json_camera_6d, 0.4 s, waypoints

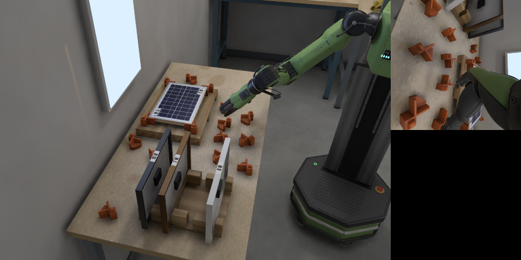R 173 -99 1482, -15 19 97, -82 53 -23, 96, tips 15 -13 123, 21 104 125, 4 107 125, -13 106 122. Base. Camera 972, 0 -77 -64
{"arm": {"position": [0.173, -0.099, 1.482], "rotation": [0.559, 0.826, -0.077, -0.816, 0.531, -0.227], "gripper": 0.096, "thumb": [0.015, -0.013, 0.123], "index": [0.021, 0.104, 0.125], "middle": [0.004, 0.107, 0.125], "ring": [-0.013, 0.106, 0.122]}, "base": [0.000, 0.000, 0.000]}

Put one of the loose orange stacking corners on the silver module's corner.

{"arm": {"position": [0.206, -0.083, 1.479], "rotation": [0.239, 0.871, -0.429, -0.970, 0.190, -0.154], "gripper": 0.096, "thumb": [0.015, -0.013, 0.123], "index": [0.021, 0.106, 0.125], "middle": [0.004, 0.107, 0.125], "ring": [-0.013, 0.106, 0.121]}, "base": [0.000, 0.000, 0.000]}
